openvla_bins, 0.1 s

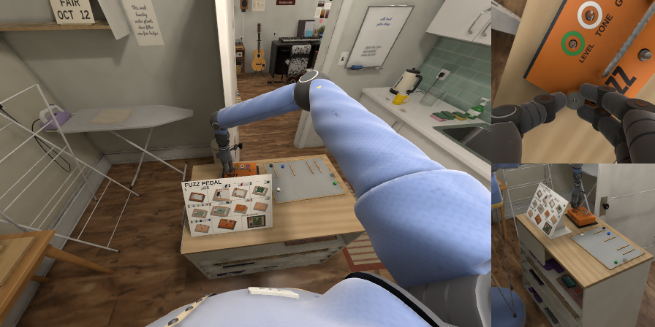R -122 33 1047, 0 69 73, 49 63 -60, 14, tips 0 -20 175, 15 17 177, -15 16 177. Base. Camera 867, 0 -68 -73

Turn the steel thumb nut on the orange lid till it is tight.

129 128 128 130 156 157 0 128 126 129 128 129 129 128 129 129 128 128 128
